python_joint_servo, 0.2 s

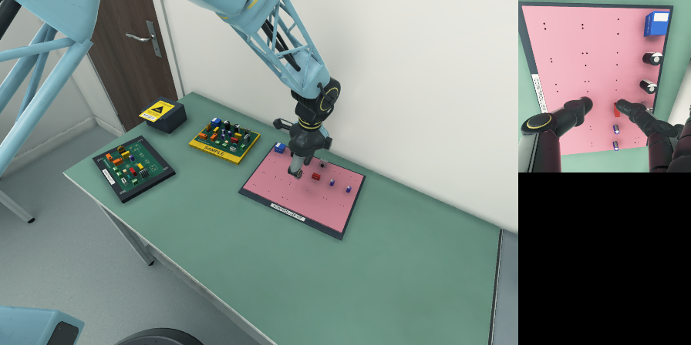R joints 38 50 -5 88 9 37 -18, 652 -501 79, 9 -4 -100, 87 -48 9, 36, tips 0 -31 176, 30 125 157, 0 28 178, -30 120 161. Torso joints 561. Camera 96 -399 674, 66 4 -75, 7 -100 1
arm.servo_j([0.660, 0.873, -0.079, 1.539, 0.151, 0.647, -0.319])
arm.gripper.move(0.036)
arm.move_thumb(0.000, -0.031, 0.176)
arm.move_index(0.030, 0.125, 0.157)
arm.move_middle(0.000, 0.028, 0.178)
arm.move_ring(-0.030, 0.120, 0.161)
torso.move(0.561)

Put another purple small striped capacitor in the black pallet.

arm.servo_j([0.661, 0.940, -0.178, 1.409, 0.217, 0.716, -0.105])
arm.move_index(0.030, 0.124, 0.158)
arm.move_ring(-0.030, 0.123, 0.158)
